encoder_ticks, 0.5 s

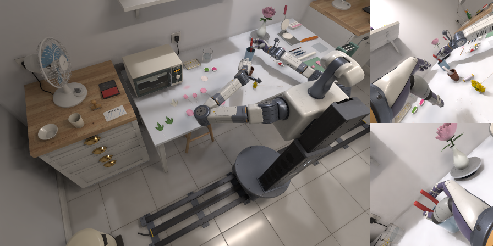R joints 52 31 -49 76 23 -23 113, 792 -136 888, 54 81 -24, 83 -55 0, 48, tips 15 17 124, 23 80 125, 6 80 125, -10 43 56, -22 42 51. L joints 49 57 -50 136 34 -48 43, 498 87 930, 45 -35 -82, -65 50 -57, 96, tips 15 12 123, 21 -106 124, 4 -107 125, -13 -107 122, -28 -104 102. Torso joints 558. Base. Camera -393 823 1898, 53 -18 -83, -31 -95 1
2645,2399,1490,2908,2308,1791,3338,48,15,17,124,23,80,125,6,80,125,-10,43,56,-22,42,51,2606,2692,1479,3601,2440,1499,2541,96,15,12,123,21,-106,124,4,-107,125,-13,-107,122,-28,-104,102,558,0,0,2048

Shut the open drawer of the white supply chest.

2642,2387,1492,2897,2300,1795,3336,33,19,55,112,22,60,122,6,61,120,-11,43,56,-21,41,52,2606,2692,1478,3600,2440,1499,2541,96,15,12,123,21,-106,124,4,-107,125,-13,-107,122,-28,-104,102,558,0,0,2048
